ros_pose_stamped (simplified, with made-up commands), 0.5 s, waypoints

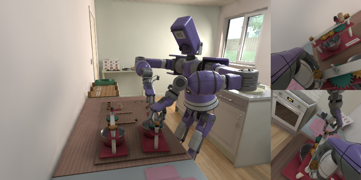R 444 88 180, 0 -1 -100, 32 95 -1, 29, tips 15 25 124, 24 69 125, 7 69 125, -10 41 62. L 531 301 179, -1 0 -100, -99 11 1, 28, tips 15 -25 124, 23 -69 125, 7 -69 125, -10 -41 62. Base. Camera 913 870 542, -40 -88 -28, -91 41 0
right_pose: {position: {x: 0.4439, y: 0.0877, z: 0.1805}, orientation: {x: -0.164, y: -0.986, z: 0.003, w: 0.002}}
right_gripper: {position: 0.0292}
right_thumb: {thumb_x: 0.0145, thumb_y: 0.0246, thumb_z: 0.1243}
right_index: {index_x: 0.0238, index_y: 0.0686, index_z: 0.1254}
right_middle: {middle_x: 0.0068, middle_y: 0.0690, middle_z: 0.1251}
right_ring: {ring_x: -0.0098, ring_y: 0.0406, ring_z: 0.0616}
left_pose: {position: {x: 0.5306, y: 0.3012, z: 0.1793}, orientation: {x: 0.667, y: -0.745, z: -0.003, w: 0.001}}
left_gripper: {position: 0.0282}
left_thumb: {thumb_x: 0.0154, thumb_y: -0.0255, thumb_z: 0.1243}
left_index: {index_x: 0.0235, index_y: -0.0687, index_z: 0.1252}
left_middle: {middle_x: 0.0066, middle_y: -0.0686, middle_z: 0.1253}
left_ring: {ring_x: -0.0098, ring_y: -0.0406, ring_z: 0.0618}
base: {forward: 0.0000, left: 0.0000, turn_left: 0.000}

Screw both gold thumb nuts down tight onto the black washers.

right_pose: {position: {x: 0.4459, y: 0.0883, z: 0.1804}, orientation: {x: 0.301, y: -0.954, z: 0.001, w: 0.001}}
right_thumb: {thumb_x: 0.0147, thumb_y: 0.0239, thumb_z: 0.1243}
right_index: {index_x: 0.0238, index_y: 0.0692, index_z: 0.1254}
right_middle: {middle_x: 0.0067, middle_y: 0.0685, middle_z: 0.1250}
right_ring: {ring_x: -0.0098, ring_y: 0.0398, ring_z: 0.0656}
left_pose: {position: {x: 0.5328, y: 0.3016, z: 0.1795}, orientation: {x: 0.932, y: -0.362, z: -0.004, w: -0.001}}
left_gripper: {position: 0.0284}
left_thumb: {thumb_x: 0.0157, thumb_y: -0.0248, thumb_z: 0.1243}
left_index: {index_x: 0.0234, index_y: -0.0689, index_z: 0.1251}
left_middle: {middle_x: 0.0066, middle_y: -0.0690, middle_z: 0.1254}
left_ring: {ring_x: -0.0098, ring_y: -0.0400, ring_z: 0.0660}
base: {forward: -0.0003, left: -0.0003, turn_left: 0.000}
